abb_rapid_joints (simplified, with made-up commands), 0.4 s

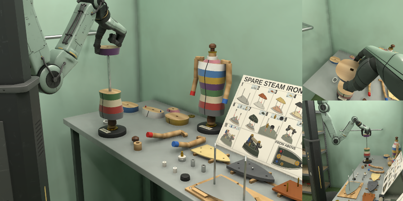R joints 37 10 132 11 -100 27, 523 -228 375, 31 26 -91, 65 -76 0, 53, tips 20 7 149, 20 104 150, 8 54 76, -13 52 67. Torso joints 760. Base. Camera -1074 -469 598, 96 4 -27, 4 -100 -2
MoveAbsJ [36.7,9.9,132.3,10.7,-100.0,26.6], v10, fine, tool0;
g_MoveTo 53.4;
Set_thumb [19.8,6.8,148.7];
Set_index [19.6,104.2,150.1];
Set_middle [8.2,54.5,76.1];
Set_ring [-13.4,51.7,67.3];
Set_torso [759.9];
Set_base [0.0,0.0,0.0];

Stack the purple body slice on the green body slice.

MoveAbsJ [36.9,8.6,131.7,11.1,-97.8,26.4], v30, fine, tool0;
g_MoveTo 38.4;
Set_thumb [21.2,28.0,147.7];
Set_index [21.2,83.4,148.9];
Set_middle [8.2,53.6,76.6];
Set_ring [-13.4,51.8,67.3];
Set_base [-0.1,0.0,0.0];
